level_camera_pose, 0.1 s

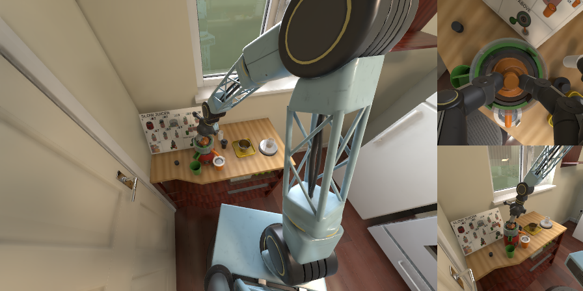R -91 669 561, -26 94 24, 64 -2 77, 15, tips 0 -20 175, 30 95 176, 0 19 177, -30 100 174. Camera 920, 0 80 59, 100 0 0
R477667390474594524564498577015t500500500i500500500m500500500r500500500

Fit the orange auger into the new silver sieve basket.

R477670390474594524564498577001t500517493m500473488
